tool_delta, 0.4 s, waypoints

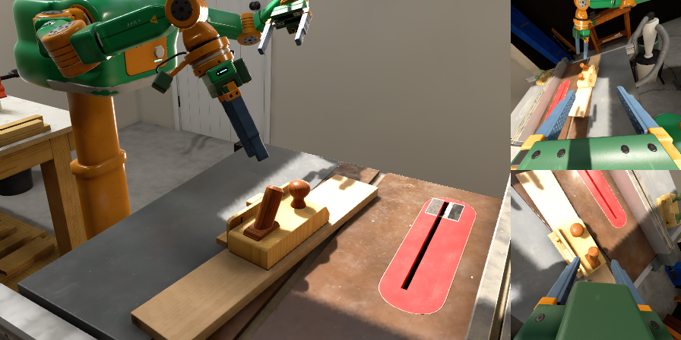R 1 283 657, 44 88 -21, 21 -32 -92, 60. L 56 196 1056, -24 43 -87, -87 30 38, 80. Camera 465, 0 43 90, 100 0 0

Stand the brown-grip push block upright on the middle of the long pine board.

R500501501 L500500500500500500500
